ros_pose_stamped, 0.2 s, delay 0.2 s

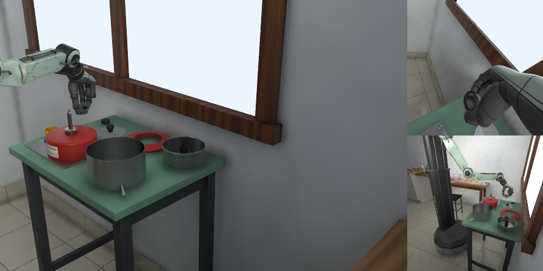R 617 395 88, 1 2 -100, 65 76 2, 52, tips 20 18 148, 31 89 150, 8 89 150, -14 50 71. Base. Camera 123 -1232 665, 50 77 -39, 84 -54 1
pose: {position: {x: 0.6173, y: 0.3949, z: 0.0881}, orientation: {x: 0.348, y: 0.937, z: 0.012, w: 0.002}}
gripper: {position: 0.0516}
thumb: {thumb_x: 0.0196, thumb_y: 0.0180, thumb_z: 0.1484}
index: {index_x: 0.0307, index_y: 0.0887, index_z: 0.1499}
middle: {middle_x: 0.0082, middle_y: 0.0886, middle_z: 0.1499}
ring: {ring_x: -0.0135, ring_y: 0.0504, ring_z: 0.0714}
base: {forward: 0.0000, left: 0.0000, turn_left: 0.000}

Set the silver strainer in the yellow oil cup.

pose: {position: {x: 0.6176, y: 0.3942, z: 0.1262}, orientation: {x: 0.348, y: 0.937, z: 0.012, w: 0.002}}
gripper: {position: 0.0365}
thumb: {thumb_x: 0.0198, thumb_y: 0.0243, thumb_z: 0.1477}
index: {index_x: 0.0302, index_y: 0.0857, index_z: 0.1495}
middle: {middle_x: 0.0082, middle_y: 0.0847, middle_z: 0.1490}
ring: {ring_x: -0.0135, ring_y: 0.0505, ring_z: 0.0713}
